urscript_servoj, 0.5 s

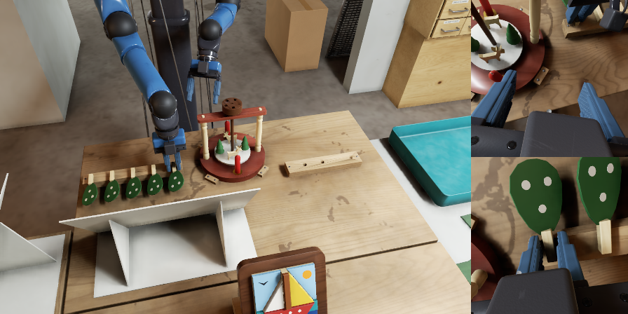R joints -26 36 44 -2 -73 20, 597 24 902, 11 1 -99, 12 -99 0, 21. L joints -15 -26 129 1 -61 -1, 412 127 1020, 64 -18 -74, -27 -96 0, 78. Torso joints 830. Base. Camera 1407 154 1735, -71 6 -71, 8 100 0
servoj([-0.4481, 0.6211, 0.7594, -0.0369, -1.2727, 0.3414]) # right
rq_move(198) # right
servoj([-0.2551, -0.4476, 2.2464, 0.0114, -1.0677, -0.0161]) # left
rq_move(43) # left
set_torso([0.830])
set_base([0.000, 0.000, 0.0000])

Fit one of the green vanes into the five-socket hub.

servoj([-0.4487, 0.5972, 0.8599, -0.0358, -1.3486, 0.3348]) # right
rq_move(254) # right
servoj([-0.2567, -0.4491, 2.2477, 0.0099, -1.0671, -0.0144]) # left
set_base([0.000, 0.000, 0.0001])
